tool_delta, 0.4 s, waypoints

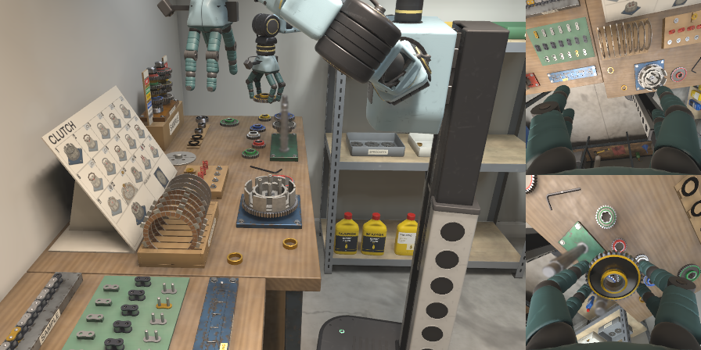R 6 382 1443, -2 100 0, -74 -1 67, 63, tips 19 -38 130, 19 41 131, -19 41 131, -19 -40 131. L -89 174 806, 0 100 0, 22 0 98, 112, tips 19 66 131, 19 -66 131, -19 -66 131, -19 66 131. Base. Camera 561, 0 42 91, 100 0 0

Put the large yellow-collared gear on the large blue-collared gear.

R431477484501499488484t499534490i501446478m501446478r501553478 L500499500500500500500 B500500500
